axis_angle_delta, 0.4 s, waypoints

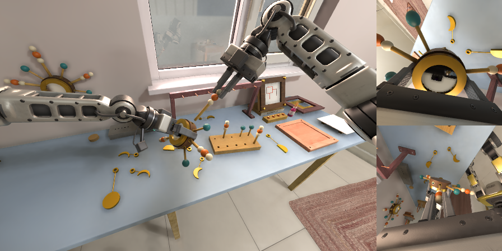R 503 -56 322, -18 55 -82, -69 -66 -29, 16. L 456 56 181, 29 -71 -64, 60 66 -46, 104. Base. Camera 126 8 487, 77 7 -63, 9 -100 0

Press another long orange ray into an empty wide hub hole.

right position: -0.5 1.2 -1.5; rotation: 0.35 -0.33 -0.88 0.1; gripper: 0.0
left position: 0.0 0.0 0.1; rotation: -0.90 -0.43 0.06 0.1; gripper: 9.4
base: 0.0 0.0 0.0
